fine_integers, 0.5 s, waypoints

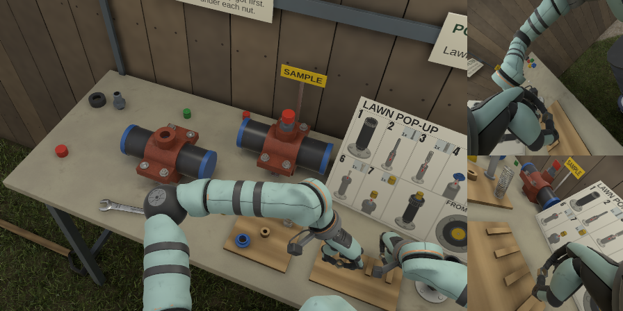R 568 -70 53, 0 0 -100, 93 38 0, 6, tips 15 25 90, 15 51 92, 6 38 53. L 445 28 167, 0 0 -100, -8 100 0, 7, tips 16 -25 90, 16 -51 91, 6 -38 53. Base. Camera -8 70 1018, 58 26 -77, 40 -92 -1
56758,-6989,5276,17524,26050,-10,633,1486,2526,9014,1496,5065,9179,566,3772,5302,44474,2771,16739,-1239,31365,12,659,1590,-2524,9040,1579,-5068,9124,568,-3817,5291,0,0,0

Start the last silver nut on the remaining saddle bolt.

58877,-4868,11664,7585,30453,42,0,1547,3196,8681,1614,4282,8820,567,3774,5292,44493,2794,16735,-1263,31376,14,0,1614,-3142,8822,1689,-4308,8686,572,-3733,5290,-24,-62,-2
